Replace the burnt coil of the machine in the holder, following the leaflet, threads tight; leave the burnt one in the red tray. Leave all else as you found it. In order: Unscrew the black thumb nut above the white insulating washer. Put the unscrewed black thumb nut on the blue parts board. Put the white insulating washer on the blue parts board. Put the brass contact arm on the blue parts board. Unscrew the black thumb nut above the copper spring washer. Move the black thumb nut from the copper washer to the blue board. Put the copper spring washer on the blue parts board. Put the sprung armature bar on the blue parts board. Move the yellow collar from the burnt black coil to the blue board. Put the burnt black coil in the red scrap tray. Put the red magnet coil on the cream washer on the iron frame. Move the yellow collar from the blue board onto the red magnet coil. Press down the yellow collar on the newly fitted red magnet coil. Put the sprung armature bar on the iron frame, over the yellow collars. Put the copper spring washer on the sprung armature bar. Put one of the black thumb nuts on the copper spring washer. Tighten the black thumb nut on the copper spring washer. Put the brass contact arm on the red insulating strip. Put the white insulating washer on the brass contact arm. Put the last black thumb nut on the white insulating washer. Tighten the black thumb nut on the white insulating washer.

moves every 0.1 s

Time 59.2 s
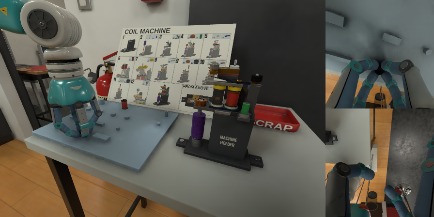C525 R590494277500600500542500409027t500480611i594500610m500520611r406500610e625436214 L452551322500600500575500566011t500512622i512500622m500488622r488500622e387473306 E522524

L499504500t500497499i495501498r506501497
L500499499
Lt500497498i495501498r506501497
Li495501497r506501497
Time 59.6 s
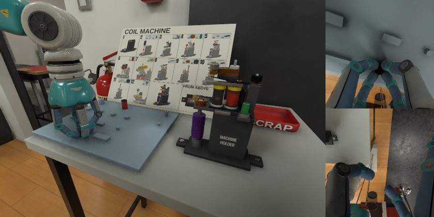C525 R590494277500600500542500409027t500480611i594500610m500520611r406500610e625436214 L452551322500600500575500566011t500512622i512500622m500488622r488500622e387473307 E522524

Li495501498r506501497
Li495501497m500505497r506501497
L499499500
Li495501498r505501498
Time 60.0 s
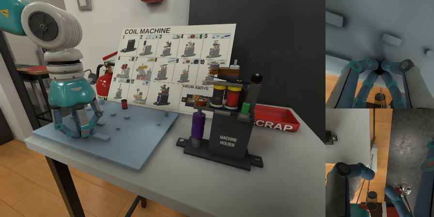C525 R590494277500600500542500409027t500480611i594500610m500520611r406500610e625436214 L452551322500600500575500566011t500512622i512500622m500488622r488500622e387473306 E522524

Lt500498499i497500499m500503499r503500499
Lt500501500i500500501m500500501r499500500
Lt500502500i502500500m500498500r498500500
Lt500503500i503500500m500497500r497500500
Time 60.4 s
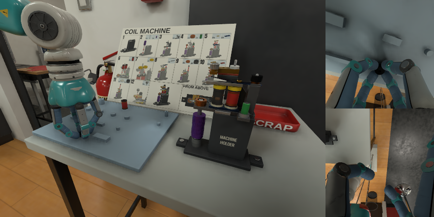C525 R590494277500600500542500409027t500480611i594500610m500520611r406500610e625436214 L452551322500600500575500566014t500514622i513500622m500486622r486500622e387473306 E522524

Lt500503500i504500500
Lt500502500r498500500
Lr498500500
hold
Li502500500
hold
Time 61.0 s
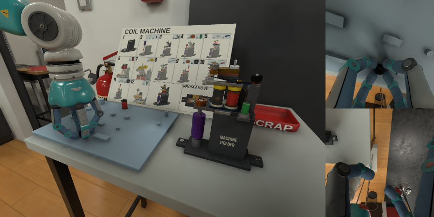C525 R590494277500600500542500409027t500480611i594500610m500520611r406500610e625436214 L452551322500600500575500566018t500516622i516500622m500484622r484500622e387473306 E522524

L500495499
L500489499i500500501
L506485499t500501501i501500501m500498501r498500501
L515486498t500502501i501500501
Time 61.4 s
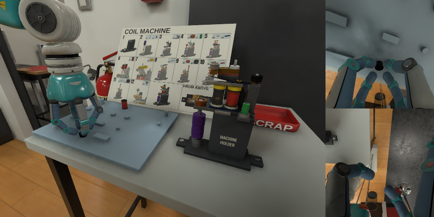C525 R590494277500600500542500409027t500480611i594500610m500520611r406500610e625436214 L453548322500600500575500566019t500517622i517500623m500484622r484500622e387471306 E522524

L515490498t500502501m500498501r498500501
L508495499i501500500m500498500
Li501500500r499500500
Lt500501500i501500500m500499500r499500500
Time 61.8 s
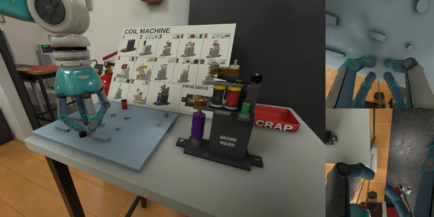C525 R590494277500600500542500409027t500480611i594500610m500520611r406500610e625436214 L457545321500600500575500566023t500518623i518500623m500482623r482500623e390471308 E522524

hold
Lt500504502i506500502m500496502r494500502
Lt500518505i523500505m500482505r477500505
Lt500535505i546500502m500463505r454500502
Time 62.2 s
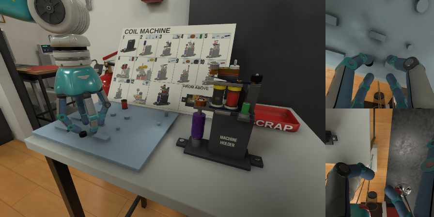C525 R590494277500600500542500409027t500480611i594500610m500520611r406500610e625436214 L457545321500600500575500566044t500529627i531500627m500472626r469500627e390471308 E522524

Lt500544500i561500491m500454500r439500491
Lt500537495i551500486m500462495r449500486
Li531500486r469500486
Li515500491r485500491
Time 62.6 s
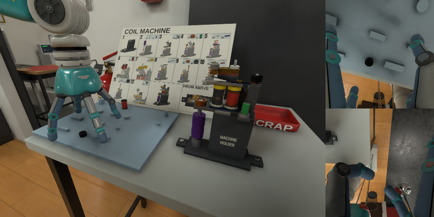C525 R590494277500600500542500409027t500480611i594500610m500520611r406500610e625436214 L457545321500600500575500566126t500571624i587500616m500430624r412500615e390471308 E522524

Li508500494r494500495
Lt500499500i508500494m500500499r492500493
L500490499500503500500t500488500m500509500
L501477499500507500500t500487500m500512500
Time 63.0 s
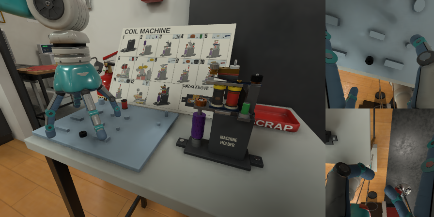C525 R590494277500600500542500409027t500480611i594500610m500520611r406500610e625436214 L457543321500600500577500564119t500566624i595500610m500433624r409500613e390471308 E522524

L503468499500511500500t500489500m500512500
L506466499500514500500t500493500m500511500
L510467499500516500500t500495500m500511500
L513469499500517500500t500495500m500511500
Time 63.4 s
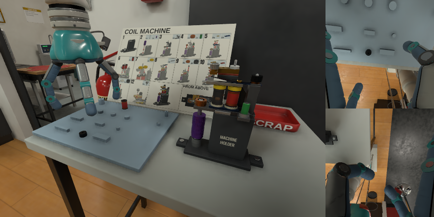C525 R590494277500600500542500409027t500480611i594500610m500520611r406500610e625436214 L461529321500600500589500546095t500556624i595500610m500447623r408500612e391465308 E522524

L516470498500519500500t500494500m500511500
L519472497500520500500t500493500m500511497
L522475497500520500500t500492500m500512494e520490509
L524477497500521500500t500492500m500512490
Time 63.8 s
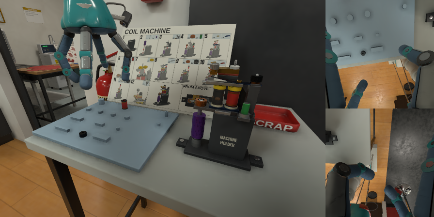C525 R590494277500600500542500409027t500480611i594500610m500520611r406500610e625436214 L470517320500600500599500517072t500547624i595500610m500462619r408500612e398461311 E522524

L526479497500521500500t500493498m500512490
L527481497500520500500t500493496m500511493
L529483497500519500500t500491493m500511497
L530485497500519500500t500488490m500506499
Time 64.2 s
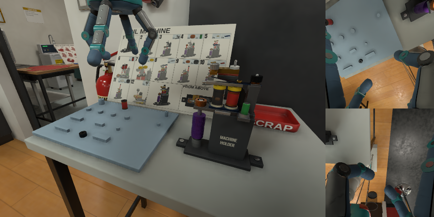C525 R590495277500600500542500409027t500480611i594500610m500520611r406500610e625436214 L482510319499600500599501487048t500537618i595500610m500475611r408500612e409459316 E522524

L530487497500517500500t500488492m500505500
L531488497500515499500t500491495m500505500
L531490496500513499500t500494498
L532492496500510500500t500495499
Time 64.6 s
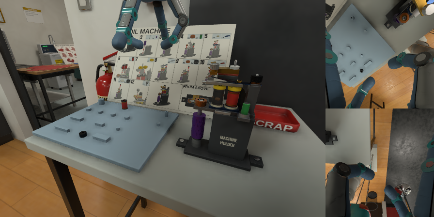C525 R590495277500600500542500409027t500480611i594500610m500520611r406500610e625436214 L494506318500600500594500467033t500526612i595500610m500480611r408500612e423458319 E522524

L533494496500506500500t500495500
L533495497t500496500
L532496497t500497499i500500499m500503498r497500497
L532497496t500497500i501500499m500501500r496500497e531496497
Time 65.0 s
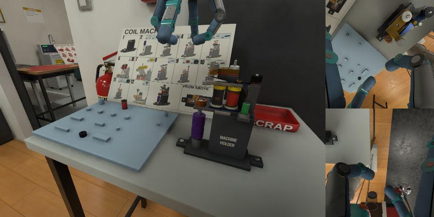C525 R590495277500600500542500409027t500480611i594500610m500520611r406500610e625436214 L510504317499600500592500462025t500520611i594500610m500482610r408500612e438458319 E522524

L532498496t500499499i501500499m500503499
L532499496t500497498i499500500m500505498r499500499
L532502496t500499500i503500497m500499500r497500497
L532505497m500498501r497500497
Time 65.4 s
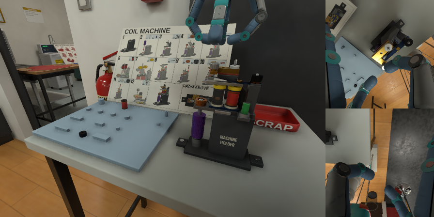C525 R590494277500600500542500409027t500480611i594500610m500520611r406500610e625436214 L525505316499600499592500462021t500518610i592500612m500484610r407500612e452457317 E522524

L525508497i506500495r497500497
L515512497i503500497m500498501r498500498
L507510499i503500497
L502504499r498500498
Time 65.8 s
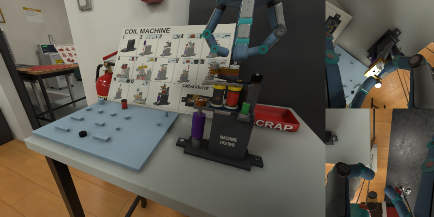C525 R590494277500600500542500409027t500480611i594500610m500520611r406500610e625436214 L531509316500600500592500462023t500518611i594500611m500482611r408500612e460460315 E522524

Li502500498r496500496
hold
Li502500498
Li502500498
hold
L499499499i502500498
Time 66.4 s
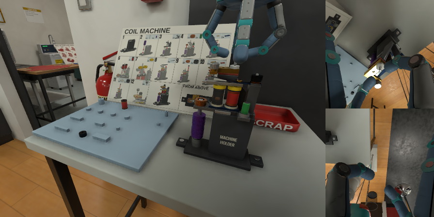C525 R590494277500600500542500409027t500480611i594500610m500520611r406500610e625436214 L531509316500600500592500462023t500518611i592500612m500481611r408500612e460460315 E522524

L499500499i502500498
L499502499i504500496
L500503499
L500504499
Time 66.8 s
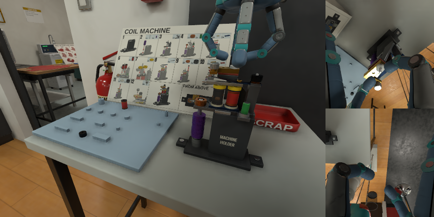C525 R590494277500600500542500409027t500480611i594500610m500520611r406500610e625436214 L531510316500600500592500462023t500518611i592500612m500481611r408500612e460460315 E522524

L500504499
L499504499
L499503499
L500503499
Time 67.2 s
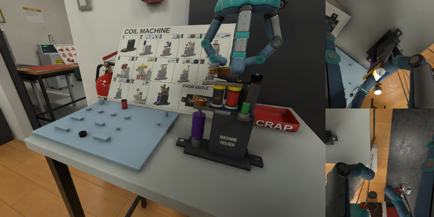C525 R590494277500600500542500409027t500480611i594500610m500520611r406500610e625436214 L531513316500600500592500462023t500518611i592500612m500481611r408500612e459462316 E522524

L500503499
L500503499
L499503499
L500499499
